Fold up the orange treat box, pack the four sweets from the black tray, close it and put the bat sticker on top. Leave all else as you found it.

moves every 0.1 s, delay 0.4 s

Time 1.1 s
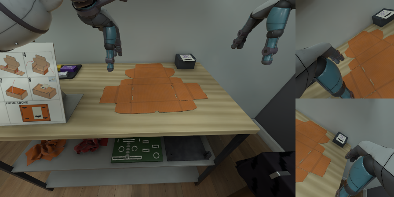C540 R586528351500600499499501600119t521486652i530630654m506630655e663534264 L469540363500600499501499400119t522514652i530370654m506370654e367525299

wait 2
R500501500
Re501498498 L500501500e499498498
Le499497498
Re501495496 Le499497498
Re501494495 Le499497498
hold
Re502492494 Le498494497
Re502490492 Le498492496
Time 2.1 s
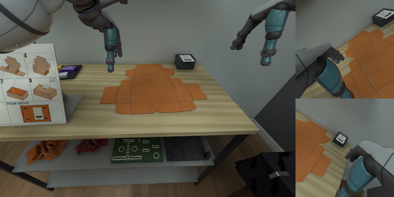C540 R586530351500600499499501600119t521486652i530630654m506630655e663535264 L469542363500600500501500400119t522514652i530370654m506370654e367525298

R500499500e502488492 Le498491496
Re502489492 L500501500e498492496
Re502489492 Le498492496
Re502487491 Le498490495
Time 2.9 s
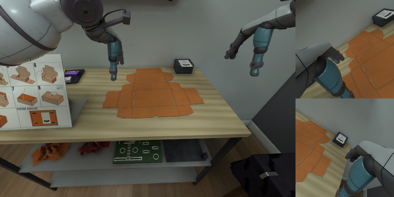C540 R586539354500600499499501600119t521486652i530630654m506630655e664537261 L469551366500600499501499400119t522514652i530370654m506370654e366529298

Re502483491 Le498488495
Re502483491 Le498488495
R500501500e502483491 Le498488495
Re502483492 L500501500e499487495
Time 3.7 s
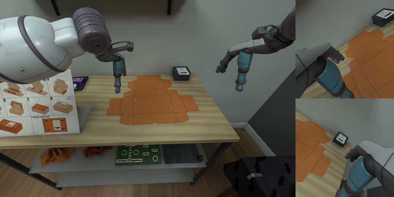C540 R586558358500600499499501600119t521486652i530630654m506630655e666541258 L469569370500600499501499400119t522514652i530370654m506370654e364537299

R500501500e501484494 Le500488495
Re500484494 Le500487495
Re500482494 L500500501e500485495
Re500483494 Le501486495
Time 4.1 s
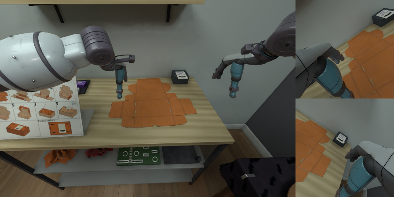C540 R586569361500600499499501600119t521486652i530630654m506630655e666545258 L469581373500600499501499400119t522514652i530370654m506370654e364542299

Re500483494 Le501486494
Re499481494 Le501484493
Re499480494 Le502482493
Re499480495 Le502481493
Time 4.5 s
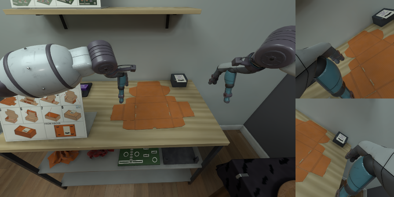C540 R586579364500600499499501600119t521486652i530630654m506630655e667547258 L469590376500600499501499400119t522514652i530370654m506370654e364546300

Re498482495 Le503483493
R500500500e498482495 Le503482492
Re497481495 L500499500e504480492
R500499499e497483495 Le504483492
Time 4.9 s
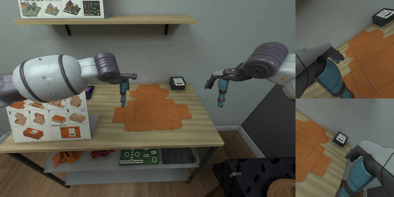C540 R586590369500600499499501600119t521486652i530630654m506630655e666550261 L469602381500600499501499400119t522514652i530370654m506370654e365550303

Re497487496 Le504487493
Re497489497 L499499500e503489494
R500499501e498491497 Le503490495
Re498492497 Le503490495
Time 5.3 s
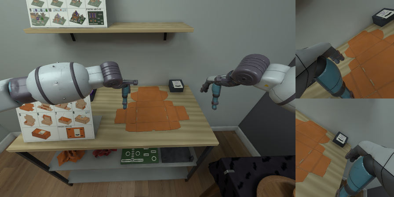C540 R586601376500600499499501600119t521486652i530630654m506630655e665553266 L469613388500600499501499400119t522514652i530370654m506370654e366553306

R500498500e498493497 Le503492496
Re498494498 L501497500
hold
R500498500
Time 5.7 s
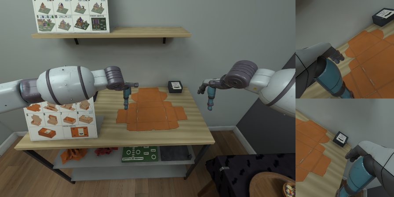C540 R586608382500600499499501600119t521486652i530630654m506630655e664555271 L469620394500600499501499400119t522514652i530370654m506370654e368555310

hold
hold
hold
hold
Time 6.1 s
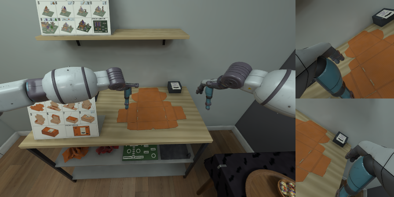C540 R586611386500600499499501600119t521486652i530630654m506630655e663556274 L469622398500600499501499400119t522514652i530370654m506370654e369555313

hold
hold
B496499500
B484497501
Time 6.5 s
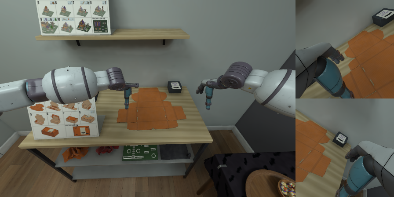C540 R586611386500600499499501600119t521486652i530630654m506630655e663556273 L469623398500600499501499400119t522514652i530370654m506370654e369555312

R500498498 B468495503
B455493505
B451492505
B455492504
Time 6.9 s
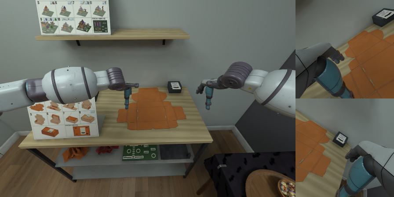C540 R586611386500600499499501600119t521486652i530630654m506630655e663556273 L469623398500600499501499400119t522514652i530370654m506370654e369555312

B466494503
B483497501
hold
hold
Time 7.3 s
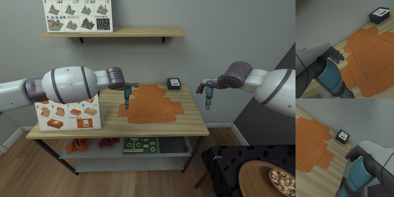C540 R586610386500600499499501600119t521486652i530630654m506630655e663556274 L469622398500600499501499400119t522514652i530370654m506370654e369555313

hold
hold
hold
hold
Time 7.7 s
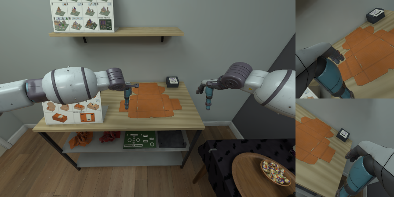C540 R586610386500600500499500600119t521486652i530630654m506630655e663556275 L469622398500600500501500400119t522514652i530370654m506370654e368555315

hold
hold
hold
R500500500 L500500500
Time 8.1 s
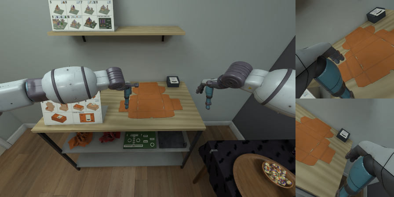C540 R586610386500600500499500600119t521486652i530630654m506630655e663556274 L469622398500600499501499400119t522514652i530370654m506370654e369555313

hold
R499500498500501501500
R496501499499501503500
R494502500498502505500
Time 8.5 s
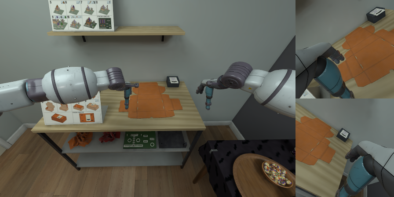C540 R586611386500600499499501600119t521486652i530630654m506630655e663556273 L469623398500600499501499400119t522514652i530370654m506370654e369555312

R492502500497503507500
R490502499497504509500
R487502499497505510500
R486502499496507512500e499499503
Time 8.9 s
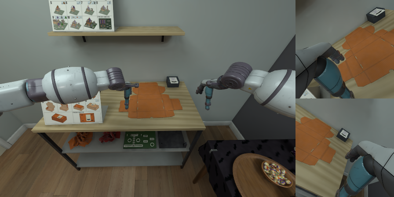C540 R585611386498600499500501600119t521486652i530630654m506630655e663556274 L469622398500600499501499400119t522514652i530370654m506370654e369555313

R484501499495508514500e499498503
R482500499493508516500e499501502
R480499499493509517500e498502503
R479499499492511519500e498502503
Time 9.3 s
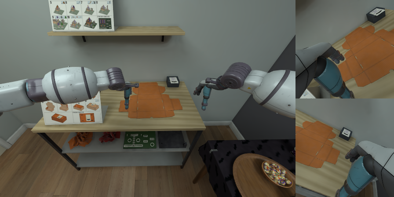C540 R580612385486599495505506600119t521486652i530630654m506630655e662557274 L469623398500600499501499400119t522514652i530370654m506370654e369555312

R478498500490512520500e498503503
R477495501489513521500e498503504
R476492502488514523500e498503504
R477492503486516524500e498504504
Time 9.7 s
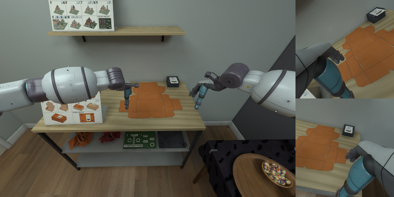C540 R571612384463592489516518597119t521486652i530630654m506630655e662557275 L469622398500600499501499400119t522514652i530370654m506370654e369555312

R478488506485517525500e497503504
R479486508484518526500e497503504
R481486509482519526500e497504504
R483485511479520527500e497505505
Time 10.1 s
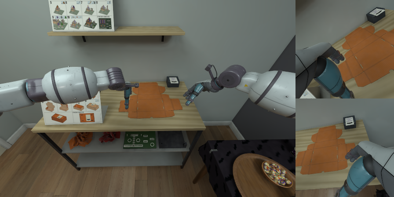C540 R559609384433573486525540588119t521486652i530630654m506630655e661558277 L469623398500600499501499400119t522514652i530370654m506370654e369555312

R485482515478520528500e497504505
R489482518476521529500e496504505
R493481521475521530500e496504504
R497481523474522530500e496505505
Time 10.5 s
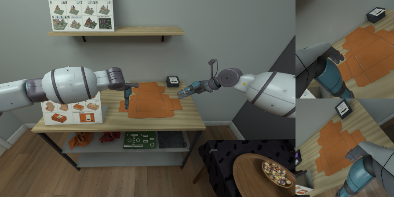C540 R550603387410544492526566570119t521486652i530630654m506630655e660560279 L469622398500600499501499400119t522514652i530370654m506370654e369555312

R500483525472522531500e497506505 L500501499
R505484528470522532500e497506505
R511482531470522533500e497505504
R516483533470523534500e496505503
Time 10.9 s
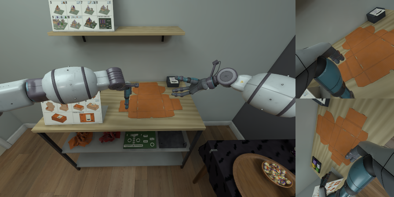C540 R543592397402498518504595531119t521486652i530630654m506630655e658562282 L469622398500600500501500400119t522514652i530370654m506370654e369555312

R521487533469523536500e496507502
R526489534469523537500e497507502
R530494533468522538500e498508502
R534497532468522540500e498508501
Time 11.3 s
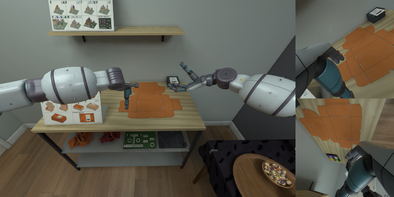C540 R546583410423472557461592493119t521486652i530630654m506630655e656564283 L469622397500600500501500400119t522514652i530370654m506370654e369555312

R537500530469522541500
R538505526469522541500
R537513522469521542500
R536516519470521543500
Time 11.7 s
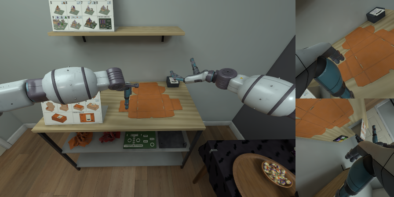C540 R559578427465476591415548480119t521486652i530630654m506630654e655567285 L469623398500600499501499400119t522514652i530370654m506370654e369555312

R533520515471520543500
R531524511471520543500
R527526507471520543500
R524527504472520543500
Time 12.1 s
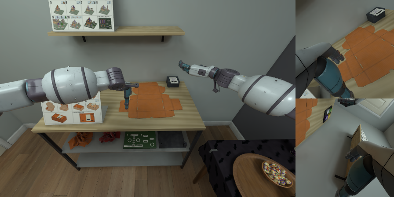C540 R575581438498509600400490499119t521486652i530630654m506630654e654569285 L469623398500600499501499400119t522514652i530370654m506370654e369555312

R520528501473520542500
R517529500473521542500e496509501
R512531499472521541500e495507504
R506532499471522539500e492507509
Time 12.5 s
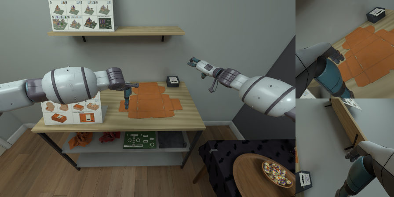C540 R591594444504560580438438549119t521486652i530630654m506630654e653572285 L469622398500600499501499400119t522514652i530370654m506370654e369555312

R499533500470523535500e488506514
R493529502471522528500e485503520
R488525504474520521500e482500524
R485522504476518514500e480497527
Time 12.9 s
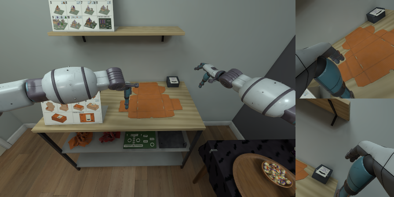C540 R597608443476582551500447585119t521486652i530630654m506630654e651576287 L469622398500600500501500400119t522514652i530370654m506370654e369555312

R484515504478516508500e479493529
R484511504479514504500e478491530
R484509503481513502500e477490530
R485503503483513500500e477488528
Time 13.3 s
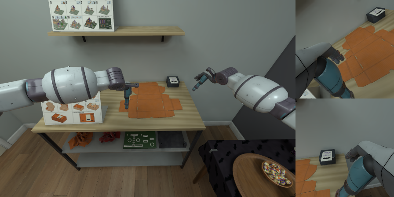C540 R594621443450582527544497590119t521486652i530630654m506630654e645578294 L469623398500600499501499400119t522514652i530370654m506370654e369555312

R486498502485512498500e477486526
R487497499485511497500e477485524
R489495499486511497500e478485523
R490492499488510496500e479485521
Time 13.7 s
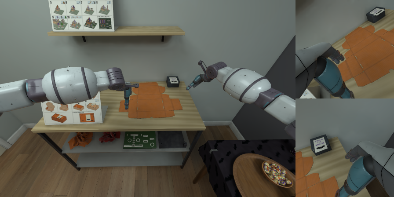C540 R586627443446583512561529574119t521486652i530630654m506630654e636574306 L469623398500600499501499400119t522514652i530370654m506370654e369555312

R491492498489510496500e481486518
R492489498491509496500e482485516
R494489497492508495500e483486515
R495488497492508495500e484487514
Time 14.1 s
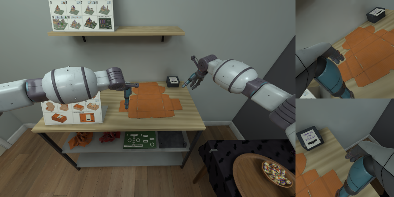C540 R581626443448586503574542553119t521486652i530630654m506630654e626568317 L469622398500600499501499400119t522514652i530370654m506370654e369555312

R495490497493507496500e485489512
R496490498494506496500e487490510
R496488498495505497500e488490508
R497493497496504497500e490493507
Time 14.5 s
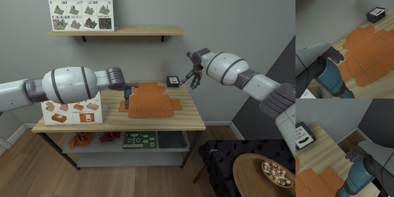C540 R578622442453588498582544535119t521486652i530630654m506630654e619562324 L469622398500600499501499400119t522514652i530370654m506370654e369555312

R498494498497503498500e493494505
R498495499498503498500
R499496499
R499498500499501499500
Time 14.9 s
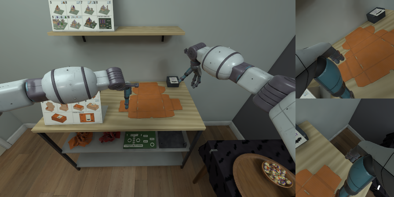C540 R576618440457590495587543524119t521486652i530630654m506630654e613558328 L469622398500600499501499400119t522514652i530370654m506370654e369555312

hold
R500500500
hold
hold
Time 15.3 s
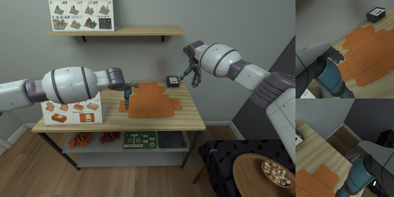C540 R575615439460591493590541518119t521486652i530630654m506630654e611556330 L469623398500600499501499400119t522514652i530370654m506370654e369555312

R500507500t500502501i500498501m500497500 L494502507498492498500t500498501i500502501m500503500
R500515500t500506501i500494501m500494500 L488504513496485497500t500494501i500506501m500506500
R500519501t500509501i500491501m500491500 L486506516496482496500t500491501i500509501m500509500
R500517501t500510501i500490500m500489500 L486505517496482496500t500490501i500510500m500510500
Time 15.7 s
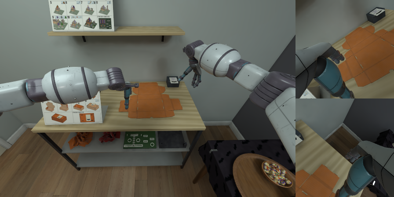C540 R575615439460591493590540517119t521486652i530630654m506630654e611556330 L469622398500600499501499400119t522514652i530370654m506370654e369555312

R500516500t500510500i500490500m500489500 L486504516496482497500t500490500i500510500m500511500e508501506
R500517499t500511500i500490500m500489500 L487504515497482497500t499489500i500510500m500511500e509500507
R500516500t500511500i500490500m500489500 L487504515497482497500t499489500i500510500m500511500
R500516500t500511500i500489500m500489500 L486506515496482497500t500489500i500511500m500511500
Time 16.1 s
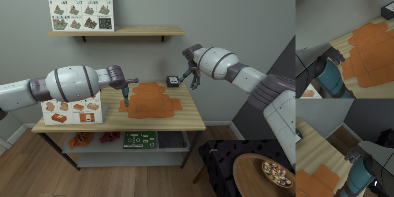C540 R575621439460591493590540517108t522494653i530621655m506623654e610559330 L464624403506600495522494403108t522506653i530379655m506377654e371557314

R499516500t500511500i500489500m500489500 L486505516496482496500t500489500i500511500m500511500
R499516500t500510500i500489500m500489500 L486505516496482496500t500490500i500511500m500511500
R500515500t500510500i500489500m500489500 L485505515496483497500t500491500i500511500m500511500
R500513500t500509500i500489500m500489500e499502500 L486505515496483497500t500491500i500511500m500511500e510501507
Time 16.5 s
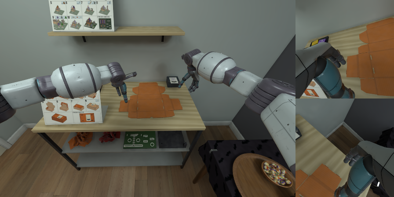C540 R575629440460591493590540517081t522507653i530608655m506609654e609562330 L458626410513599491547486413081t521493653i530392655m506391654e374558317

R500513500t500509500i500489500m500489500 L487504515496482497500t500491500i500511500m500511500e511501508
R500513500t500509500i500489500m500489500 L486504515497482497500t500491500i500511500m500511500e511502507
R500514500t500510500i500494500m500495500 L486506514496482497500t500490500i500506500m500505500
R500513500t500510500i500494500m500495500 L486505515496482497500t500490500i500506500m500505500
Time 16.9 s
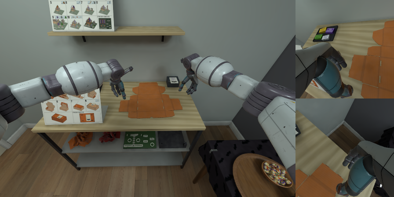C540 R575635439460591493590540517058t522518653i530596655m506597655e608565329 L453628416521597489565478427058t521482653i530404655m506403654e378560319

R500513500t500502499i500496499 L486505515496482497500t500498499i500504499m500502499
R500513500t501509498i500490498m500493499 L487506514497483497500t501491498i500510498m500506499
R500512500t500501500i500499500m500498500 L487507513497484497500t500499500i500501500m500502500
R499512500t500504499i500498499m500499499 L489509512497485497500t500495499i500502499
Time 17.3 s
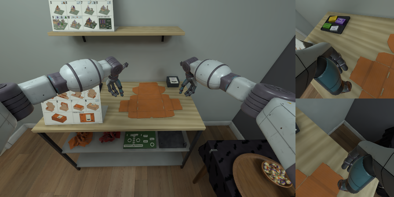C540 R575640440460591493590540517034t522529653i530583655m506584655e607567330 L448630422529595490581470449035t521471653i530417655m506416655e383561322

R499513500t500511497i500495498m500497498 L490511510497487498500t501488497i500506498m500503499
R500512500t499499501i500503501m500501501 L493514508498490498500t500501500i500497500m500499500
R500513500m500502501 L495517506499493499500m500499500e508505504
R500512500 L497520504499496500500t499507502m500498501e507505503
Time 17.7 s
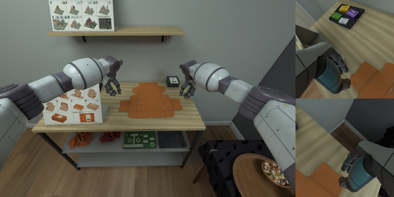C540 R575647440460591493590540517021t522537653i530577654m506579654e606570329 L442634429537593493590462477022t522464653i530423654m506420654e389564325

R500512500i500502500m500501500 L499522502500498500500i500498501e506508501
R500512500 L500525501
R500513500 L500526500
R500513499 L500526500
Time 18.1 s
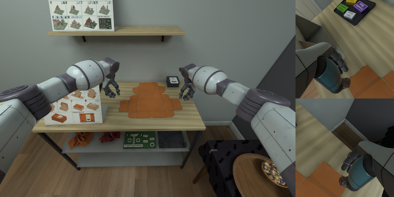C540 R575652439460591492590540517022t521537653i530579655m506580654e605572329 L439640432540591496591459490022t522463652i530421654m506420654e393566327

R499507500 L500526500
L501523501
R500499500 L501514500
L500505499
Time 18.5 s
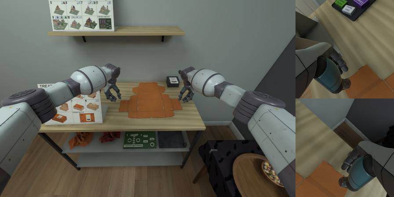C540 R575658439460591492590540517024t521536654i530580654m506580654e603575329 L439651433540591496591459491024t521464653i530420655m506419654e396571328

hold
hold
R500510502500499500500 L502510500
R500518504 L504519500500499500500
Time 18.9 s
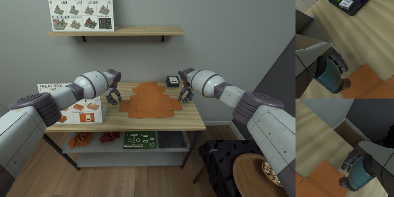C540 R575659439460591493590540517024t521536654i530580654m506580654e602576329 L439659433540591496591459491024t521464653i530420655m506419654e399575327

R500519503 L505520500e506506501
R501512502500500500500 L503514501
R500508501 L501508500
R500508499 L500509498
